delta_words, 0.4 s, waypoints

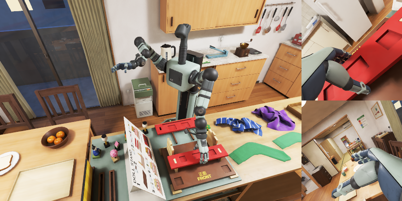R -235 483 958, -30 8 -95, -95 -8 30, 81, tips 13 -10 103, 18 89 104, 3 90 105, -11 90 102. L 259 843 522, -12 99 -3, -22 0 98, 78, tips 13 6 104, 18 -85 105, 3 -85 105, -11 -85 102. Base. Camera 942, -2 62 79, 100 3 0

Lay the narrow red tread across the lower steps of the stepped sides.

R right 0 tipaway 0 L down 1 away 1 tipaway 0 open 3t500502499i500496499m500496500r500496500 B500500500
